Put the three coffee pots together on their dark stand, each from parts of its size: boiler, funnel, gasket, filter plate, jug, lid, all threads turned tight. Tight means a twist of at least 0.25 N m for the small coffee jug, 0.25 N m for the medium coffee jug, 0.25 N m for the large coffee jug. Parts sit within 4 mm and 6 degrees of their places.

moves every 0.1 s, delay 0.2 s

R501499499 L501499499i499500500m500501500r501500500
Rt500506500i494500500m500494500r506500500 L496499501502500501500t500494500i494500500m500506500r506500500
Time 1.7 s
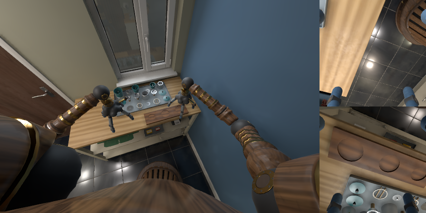C556 R553699382500600500401500510196t500390679i609500679m500609679r391500679e618637301 L425680344500600500600500490195t500610679i610500679m500390679r390500679e356625268 E506556

Rt500512500i489500500m500489500r511500500 L489498505505499502500t500488500i488500500m500512500r512500500
Rt500511500i489500500m500489500r511500500 L480497510509498504500t500489500i488500500m500511500r512500500e500504485
Rt500509500i489500500m500489500r511500500 L471496515513497506500t500491500i489500500m500511500r511500500e504512477
Rt500506500i489500500m500489500r511500500 L466496517515496506500t500494500i489500500m500511500r511500500
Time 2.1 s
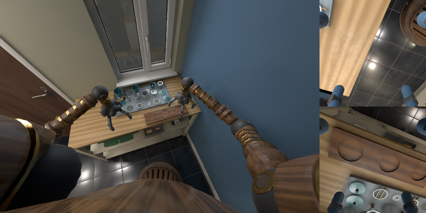C556 R553699382500600500401500510182t500399679i601500679m500601679r399500679e618637301 L422680346498600505600503491182t500601679i601500679m500400679r399500679e355625266 E506556

Rt500505500i489500500m500489500r511500500 L464496519516496507500t500495500i489500500m500511500r511500500e505511472
Rt500505500i489500500m500489500r511500500 L463496520516496508500t500494500i489500500m500511500r511500500e509515471
Rt500507500i489500500m500489500r511500500 L464497520517496507500t500493500i489500500m500511500r511500500e515521470
Rt500508500i489500500m500489500r511500500 L464496520517497507500t500492500i489500500m500511500r511500500e516521470
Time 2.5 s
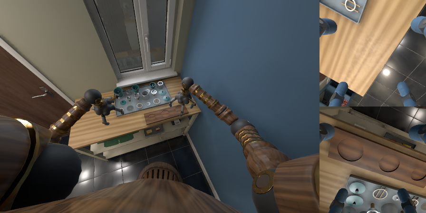C556 R553699382500600500401500510161t500408679i588500679m500588679r412500679e618637301 L406678356488596526599513498160t500592679i587500679m500413679r413500679e357629254 E506556

Rt500508500i489500500m500489500r511500500 L464496520517496508500t500492500i489500500m500511500r511500500e511513475
Rt500508500i489500500m500489500r511500500 L463496520517496508500t500491500i488500500m500511500r512500500e506505478
Rt500509500i489500500m500489500r511500500 L463497519516496508500t500491500i488500500m500512500r512500500e506504480
Rt500509500i488500500m500488500r512500500 L468497517515497507500t500491500i488500500m500512500r512500500e507505483
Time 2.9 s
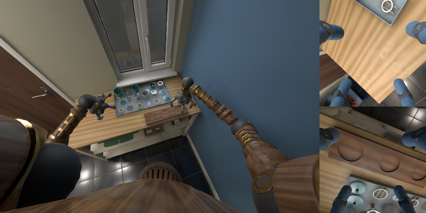C556 R553699382500600500401500510135t500418679i573500679m500573679r427500679e618637301 L387676367475583549597524510134t500581679i572500679m500427679r428500679e362636239 E506556

Rt500509500i488500500m500488500r512500500 L474497514513498505500t500491500i488500500m500512500r512500500e507506486
Rt500509500i488500500m500488500r512500500 L484498508508499503500t500490500i490500500m500511500r510500500e505505493
Rt500511500i487500500m500487500r513500500 L494498502504499502500t500488500i495500500m500506500r505500500e502502499
Rt500512500i487500500m500487500r513500500 Lt500488500i496500500m500504500r504500500e501501501
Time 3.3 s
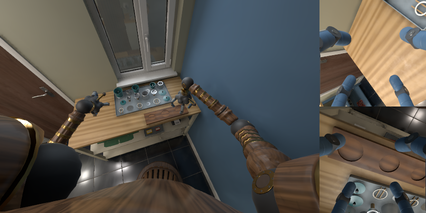C556 R553699382500600500401500510110t500430679i559500679m500559679r441500679e618637301 L375675374467572561594528518109t500569679i558500679m500441679r442500679e365638233 E506556

Rt500512500i487500500m500487500r513500500 Lt500499499m500503499
Rt500513500i494500500m500494500r506500500 Lt500496499i491500498m500509498r509500498
Rt500513499i495500499m500495499r505500499 Lt500496500i499500500m500501500r501500500
R501499498t500513499 Lt500495500i501500500r499500500
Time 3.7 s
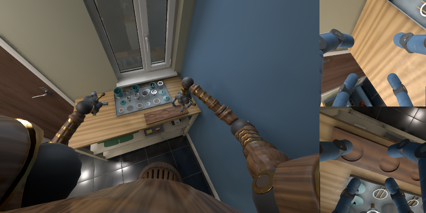C556 R553699382500600500401500510084t500443679i546500679m500546679r454500679e618637301 L374675374466571562594529518096t500561679i555500679m500445679r445500679e365638232 E506556

R501499497t500503499i491500498m500491498r509500498 L502498498t500499500i503500500r497500500
Rt500501500i499500500m500499500r501500500 Lt500498500i502500500m500498500r498500500
Rt500501500i499500500m500499500r501500500
Rt500508499i494500498m500494498r506500498
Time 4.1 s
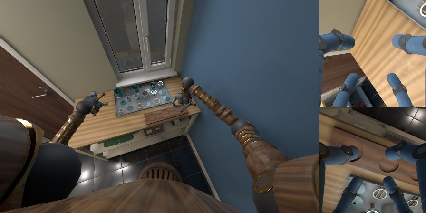C556 R553699382500600500401500510066t500455678i540500678m500540678r460500678e618637301 L375675374466571562594529518091t500557679i554500679m500446679r446500679e365638232 E506556

Rt500501501i502500501m500502501r498500501
Rt500501500i499500500m500499500r501500500 B501501501
Ri505500501m500505501r495500501 B505505507
R501499499 B513513516
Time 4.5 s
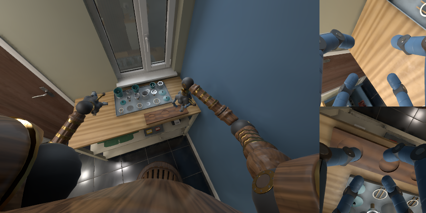C556 R553699382500600500401500510061t500458679i539500678m500539678r461500678e618637301 L375675374466571562594529518090t500555679i554500679m500446679r446500679e365638232 E506556

B522521527
B530529537
B536536545
B540541551
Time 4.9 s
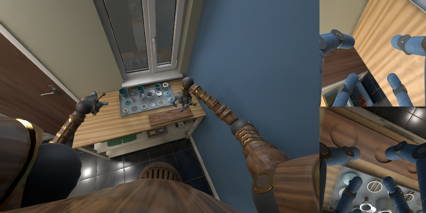C555 R552699384499600500401499510065t500458678i542500678m500542678r458500678e619637299 L374674375466570562594529519090t500555679i554500679m500446679r446500679e364639235 E506556

B542544554
B543545556
B542544555
B539541552
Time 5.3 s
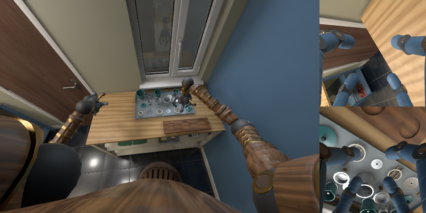C556 R553699382500600500401500510065t500458678i543500679m500543679r457500679e622637295 L375675374466571562594529518090t500555679i554500679m500446679r446500679e367638232 E506556

B535536547
B530530540
B524523531
B516515520
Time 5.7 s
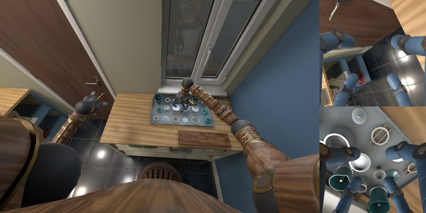C556 R554699381501600499401501510065t500458678i543500679m500543679r457500679e622637296 L375675373466571562594529518090t500555679i554500679m500446679r446500679e368638231 E506556

B507507509
hold
hold
hold
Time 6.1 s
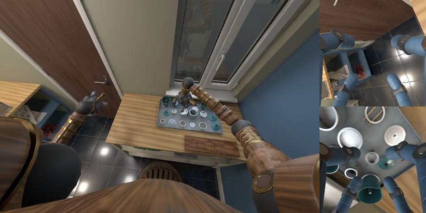C556 R554699381501600500401501510065t500458678i543500679m500543679r457500679e620637299 L376675373466571562594529518090t500555679i554500679m500445679r446500679e366638230 E506556

hold
hold
hold
hold
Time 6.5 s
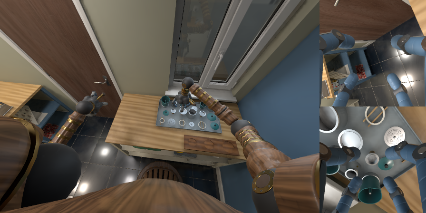C556 R553699382500600500401500510065t500458678i543500679m500543679r457500679e618637301 L374675374466570562594529519090t500555679i554500679m500445679r446500679e364638233 E506556

hold
hold
R501493491500503500500
R500486483500506500500
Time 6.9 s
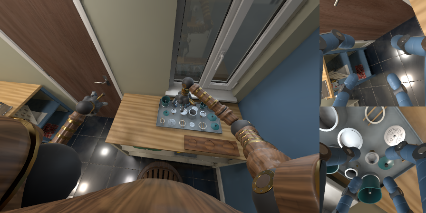C556 R553699382500600500401500510065t500458678i543500679m500543679r457500679e618637301 L375675374466571562594529518090t500555679i554500679m500445679r446500679e365638232 E506556

R500480473500510500500e507506487
R500476465500513500500e518497489
R500475459500514500500e528484493
R501476456499515500500e532476496
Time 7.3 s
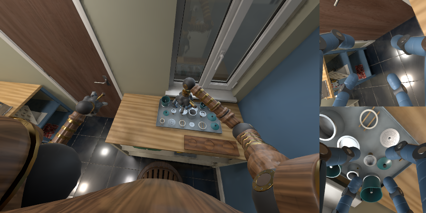C556 R553690371500600501403500525065t500458678i543500679m500543679r457500679e623638295 L375675374466571562594529518090t500555679i554500679m500445679r446500679e365638232 E506556

R502478455499515501500e532472498
R501481454499515501500e532470498
R500484453498515500500e530467500
R501486452498515500500e526468499
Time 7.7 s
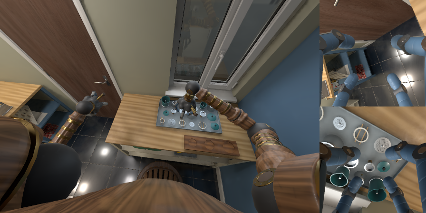C556 R553682355500600502410499544065t500458678i543500679m500543679r457500679e634630293 L375675374466571562594529518090t500555679i554500679m500445679r446500679e365638232 E506556

R501488451498515501500e523472496
R501490450498515501500e519480493
R500491453498514501500e515484494
R500492457499512500500e512486495
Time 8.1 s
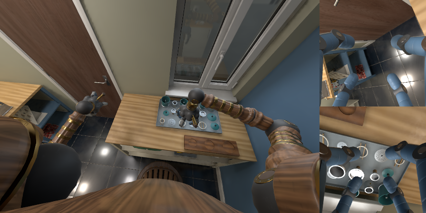C556 R553676334500600502423499563065t500458678i543500679m500543679r457500679e646617291 L375675374466571562594529518090t500555679i554500679m500445679r446500679e365638232 E506556

R501494467499509500500e507493495
R501496478498506500500
R501498489498503500500
R500500496
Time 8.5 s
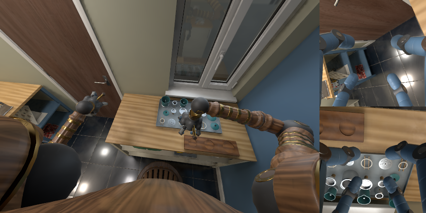C556 R553673318500600501434499575065t500458678i543500679m500543679r457500679e651612288 L375675375466571562594529519090t500555679i554500679m500445679r446500679e365638233 E506556

hold
hold
hold
R501499498
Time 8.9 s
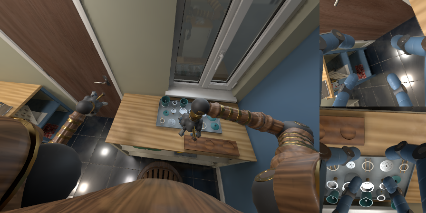C556 R552673317500600500435500576065t500458678i543500679m500543679r457500679e652613287 L375675374466571562594529518090t500555679i554500679m500445679r446500679e365638233 E506556

R501501498 L501500499
R501505499e500505499 L501505499e500506502
R501511499e500512500 L501511499e500512502
R501517499e500517500 L501516499e500518502
R500522499e500520499 L501520499e501521501
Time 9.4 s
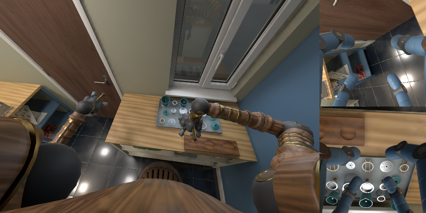C556 R552673317500600500435500576065t500458678i543500679m500543679r457500679e652612287 L375676375466571562594529518090t500555679i554500679m500445679r446500679e365638233 E506556

R500524499e500521498 L500524499e502522500
R501520498e500519499 L500520498e501520501
R501517498e501518500 L501517498e500519502
R501518499e500519500 L501517498e500519502
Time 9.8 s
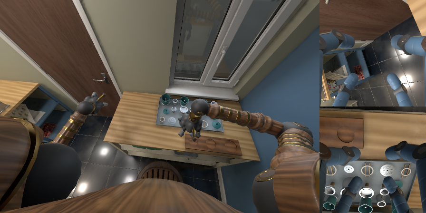C556 R552675316500600500435500576065t500458678i543500679m500543679r457500679e652614287 L375677375466571562594529519090t500555679i554500679m500445679r446500679e366639232 E506556

R501518499e500519500 L501517499e499519502
R501519499e500519500 L500518499e500520502
R500518499e500518501 L500517499e500520502
R500518499e500519501 L501518499e500520502
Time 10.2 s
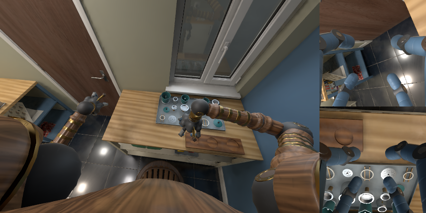C556 R553675317500600500435500576065t500458678i543500679m500543679r457500679e652613287 L375677375466570562594529518090t500555679i554500679m500445679r446500679e365638232 E506556

R501519499e500519500 L501519499e499520502
R501519498e500520500 L501519499e499520502
R501518498e500519500 L501517499e499520502
R500519499e500519500 L501517499e500520502
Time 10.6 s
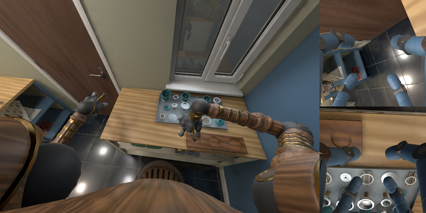C556 R553675317500600500435500576065t500458678i543500679m500543679r457500679e652613287 L375677375466571562594529518090t500555679i554500679m500445679r446500679e366638232 E506556

R500518499e500519500 L501517499e500519502
R501518499e500519500 L500518499e500519501
R501518499e501518500 L500517498e499519502
R501515499e501517502 L501514498e498518503
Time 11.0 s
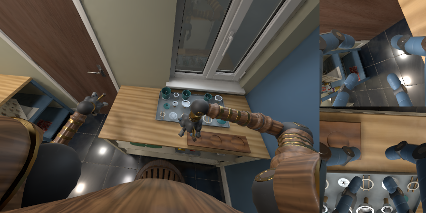C556 R552675316500600500435500576065t500458678i543500679m500543679r457500679e651613287 L375677375466570562594529518090t500555679i554500679m500445679r446500679e365638233 E506556

R500508499e500513502 L501508499e497513503
Re500505501 Le499506503
hold
hold
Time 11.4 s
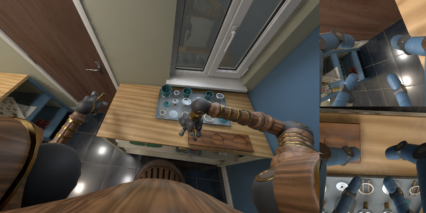C556 R552672316500600500435500576065t500458678i543500679m500543679r457500679e652613287 L375675375466570562594529518090t500555679i554500679m500445679r446500679e365638233 E506556

hold
hold
E488500
E461501
E429501
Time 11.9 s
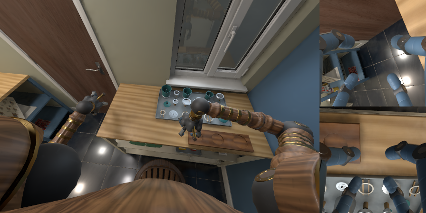C556 R551673317500600500435500576065t500458678i543500679m500543679r457500679e651613289 L373675373465571562594529519090t500555679i554500679m500445679r446500679e365638231 E505556

E403502
E394502
R501500499 E405502
E434501
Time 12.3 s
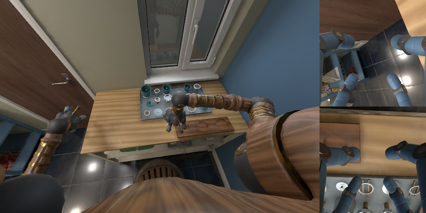C556 R523673327500600500415500553065t500458678i543500679m500543679r457500679e627613329 L336675328449571549584529546090t500555679i554500679m500445679r446500679e370638190 E488556

hold
hold
hold
hold
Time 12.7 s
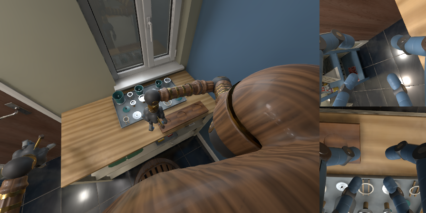C556 R496673328500600500404500527065t500458678i543500679m500543679r457500679e594613360 L316675277437571533568529568090t500555679i554500679m500445679r446500679e387638154 E472557

hold
hold
R495500508
R488501517
R481502526
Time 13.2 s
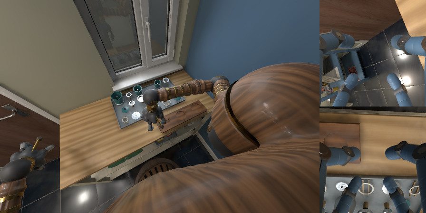C556 R494673329500600500404500526065t500458678i543500679m500543679r457500679e593613360 L315675276437571532567529568090t500555679i554500679m500445679r446500679e387638153 E471557

R475502534
R472502538
R471502539e478493511
R471502539e477492511
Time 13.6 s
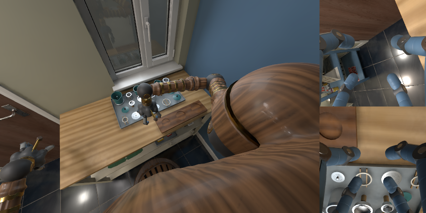C556 R485674342501600500404501526065t500458678i543500679m500543679r457500679e587612363 L315675276437571532567529568090t500555679i554500679m500445679r446500679e387638153 E471557

R472502539e477493510
R472502539e476493509
R471502540e474493509
R472503539e473493508
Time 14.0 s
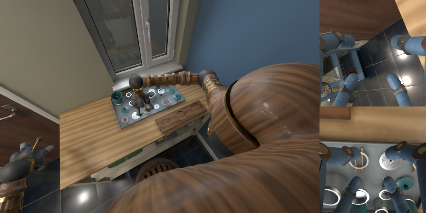C556 R471675359501600499404501526065t500458678i543500679m500543679r457500679e576609368 L315675275437571532567529568090t500555679i554500679m500445679r446500679e388638153 E471557

R472503539e472493507
R471502540e470492506
R471502539e469492505
R472502539e468492504
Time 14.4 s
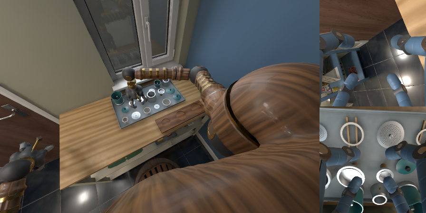C556 R458676377501600499404501526065t500458678i543500679m500543679r457500679e564605372 L315675275437571532567529568090t500555679i554500679m500445679r446500679e388638153 E471557

R472502540e465491503
R471501540e463491501
R472502539502501501500e462492499
R474504537e461493498
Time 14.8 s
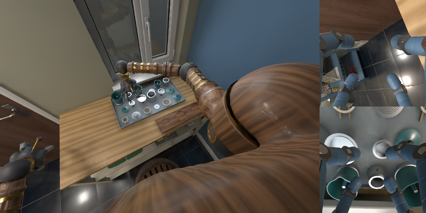C556 R445677395501600499404501526065t500458678i543500679m500543679r457500679e549601374 L315675275437571532567529568090t500555679i554500679m500445679r446500679e388638153 E471557

R476506533e461494496
R482512526e468499493
R489519518e474504492
R496521509501500501500e483507493
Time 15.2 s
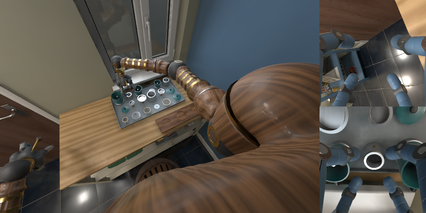C556 R433680410501600499404501527065t500458678i543500679m500543679r457500679e531597373 L316675275437571532567529568090t500555679i554500679m500445679r446500679e388638152 E471557

R499518503
R501510500
R502503499
hold
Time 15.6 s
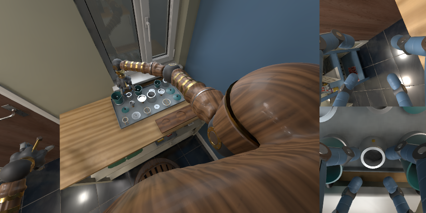C556 R431689414500600499404500527065t500458678i543500679m500543679r457500679e524600370 L316675275437571532567529568090t500555679i554500679m500445679r446500679e388638152 E471557

hold
R501506499
R501513499
R502517499
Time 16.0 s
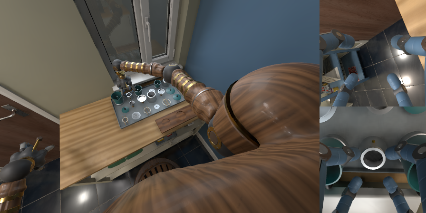C556 R431689414500600500404500527065t500458678i543500679m500543679r457500679e524601370 L316675275437571532567529568090t500555679i554500679m500445679r446500679e388638152 E471557

R502518500
R502516499
R502511499
R501505500
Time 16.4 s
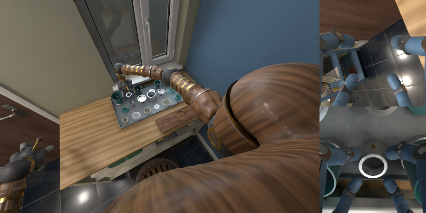C556 R431697414500600500404500527065t500458678i543500679m500543679r457500679e522604368 L316675275437571532567529568090t500555679i554500679m500445679r446500679e388638152 E471557

hold
hold
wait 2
Rt500502500i498500500m500498500r502500500
Rt500504500i496500500m500496500r504500500
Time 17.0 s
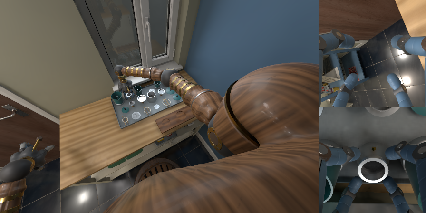C556 R431700414500600500404500527065t500458678i542500678m500542678r458500678e522606367 L316675275437571532567529568090t500555679i554500679m500445679r446500679e388638152 E471557

hold
Rt500504500i496500500m500496500r504500500
Rt500504500i496500500m500496500r504500500
Ri496500500m500496500r504500500
Rt500504500i496500500m500496500r504500500
Rt500504500i496500500m500496500r504500500
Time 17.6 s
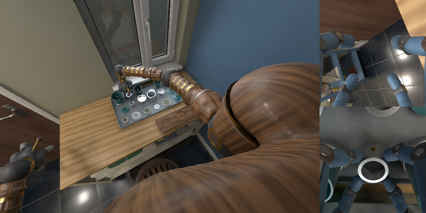C556 R431700414500600500404500527053t500464678i537500679m500537679r463500679e522606367 L316675275437571532567529568090t500555679i554500679m500445679r446500679e388638152 E471557

Rt500499500i501500500m500501500r504500500
Rt500502499i496500498m500496498r504500498
Rt500508497i487500495m500487495r512500495
Rt500514494i479500491m500479491r519500491
Rt500514493i478500490m500478490r521500490
hold
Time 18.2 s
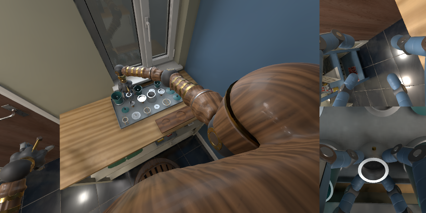C556 R431700414500600500404500527048t500467678i534500678m500534678r467500678e522606367 L316675275437571532567529568090t500555679i554500679m500445679r446500679e388638152 E471557

hold
Rt500513494
hold
R501498499
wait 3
R502487499
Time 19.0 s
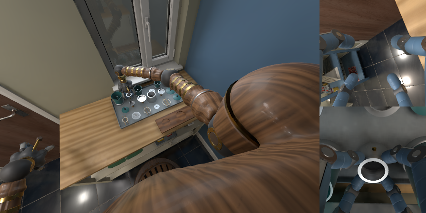C556 R431700414500600500404500527047t500467678i534500678m499534678r467500678e522606367 L316675275437571532567529568090t500555679i554500679m500445679r446500679e388638152 E471557

R503475499e504488507
R507464496e511483511
R512459491
R520462485
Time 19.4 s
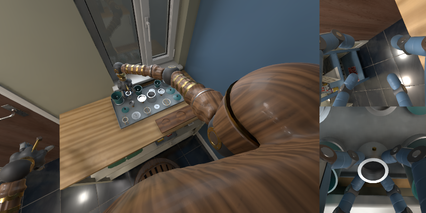C556 R431692414500600501404500527047t500467678i534500678m499534678r467500678e524603368 L316675275437571532567529568090t500555679i554500679m500445679r446500679e388638152 E471557

R528471478
R535483473i480498490m501479490r520502490e541502505
R540492469e544505502
R543497467e545508499
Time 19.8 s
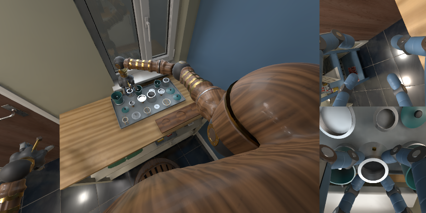C556 R440678406499600501404499527047t500467678i534500678m499534678r467500678e538599373 L316675275437571532567529568090t500555679i554500679m500445679r446500679e388638152 E471557

R543500466e544510496
R543501466e542512493
R542501467e541509492
R542501467e540508490
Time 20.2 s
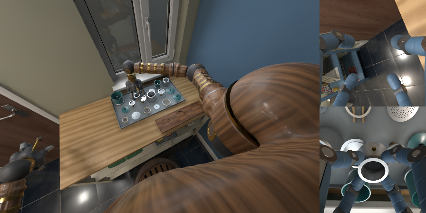C556 R461677390499600501404499527047t500467678i534500678m500534678r467500678e564603372 L315675275437571532567529568090t500555679i554500679m500445679r446500679e388638152 E471557

R543501467e540508488
R543501466e539507487
R543501466e539506485
R542500467e538506483
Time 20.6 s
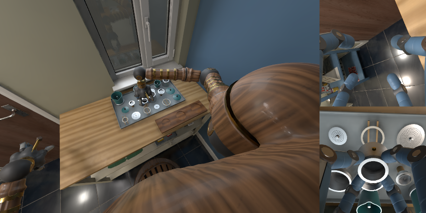C556 R477678377499600501404499527047t500467678i534500678m500534678r467500678e579606368 L315675275437571532567529568090t500555679i554500679m500445679r446500679e388638153 E471557

R542500467e538504482
R542501467e538503480
R542501467i479500490r519500491e538501478
R542501466e537499477
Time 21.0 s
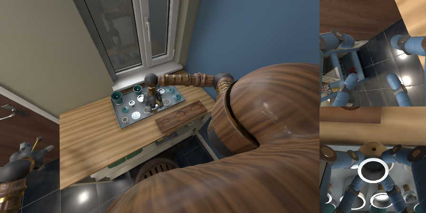C556 R495678363499600501404499527047t500467678i534500678m500534678r467500678e597608361 L315675275437571532567529568090t500555679i554500679m500445679r446500679e387638153 E471557

R541503468
R534509473
R526515479
R517522486
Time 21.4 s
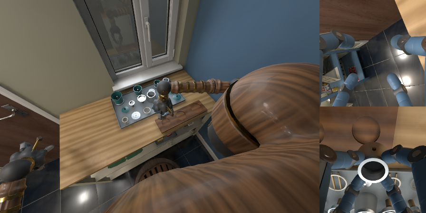C556 R513680348499600501404499527047t500467678i534500678m500534678r467500678e618609347 L315675276437570532567529568090t500555679i554500679m500445679r446500679e387638153 E471557

R511526492
R505524496
R502519498
R501510499
